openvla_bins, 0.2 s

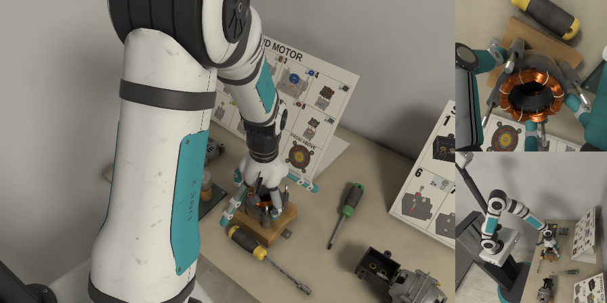R 84 106 893, 6 69 72, -36 -66 66, 93, tips 0 -55 146, 112 -36 130, 32 44 147, -32 44 147, -113 -36 129. Base. Camera 817, -6 -69 -73

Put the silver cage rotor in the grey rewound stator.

128 124 123 128 128 128 150 128 128 128 128 128 128 128 128 128 128 128 128 128 128 128 128 128 128
